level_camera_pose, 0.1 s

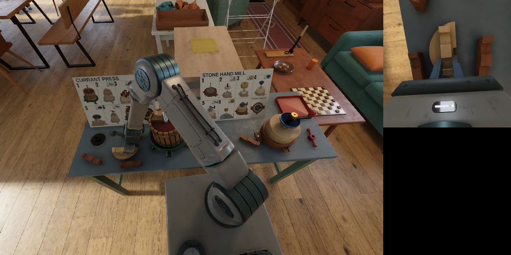R -346 784 369, -40 92 -1, -4 0 100, 24. Base. Head -8 57. Camera 819, 0 84 55, 100 0 0
R413696342460592499496500600024 B500500500 E500500

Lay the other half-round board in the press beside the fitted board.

R414693342460592499496500600013
